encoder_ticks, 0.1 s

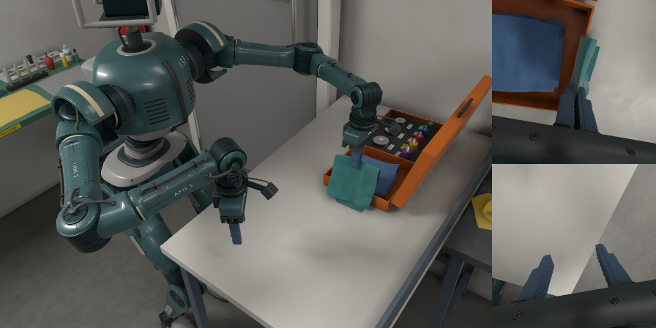R joints 78 40 -73 105 83 -100 32, 448 -158 165, 1 0 -100, 51 -86 0, 60. L joints 76 39 -74 75 82 -92 31, 553 242 123, -1 -8 -100, -6 -99 8, 3. Torso joints 372. Base. Camera 912 -644 879, -51 59 -62, 80 60 -9
2933,2502,1212,3243,2991,906,2416,60,2917,2493,1205,2902,2983,998,2397,3,372,0,0,2048

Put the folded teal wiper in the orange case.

2933,2501,1212,3243,2991,906,2416,60,2901,2511,1211,2889,2986,1015,2365,5,372,0,0,2048
